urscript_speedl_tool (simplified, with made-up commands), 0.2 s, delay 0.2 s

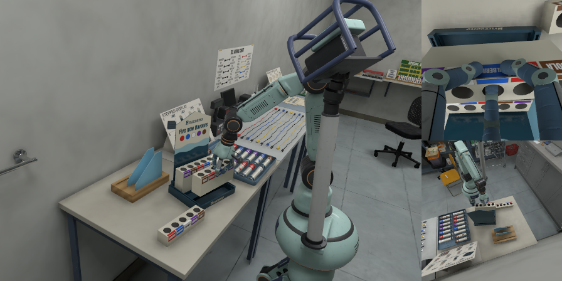R 106 678 1174, -13 99 11, -96 -10 -25, 21, tips 0 -22 147, 20 9 147, -10 6 149. Base. Camera 853, 4 41 91, 99 -11 0

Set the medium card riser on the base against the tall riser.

speedl(in_tool([0.000, 0.000, 0.000, 0.00, 0.00, 0.00]), a=5)
rq_move(244)
set_thumb([0.000, 0.000, 0.000])
set_index([0.000, 0.000, 0.000])
set_middle([0.000, 0.000, 0.000])
set_base([0.004, -0.085, 0.00])
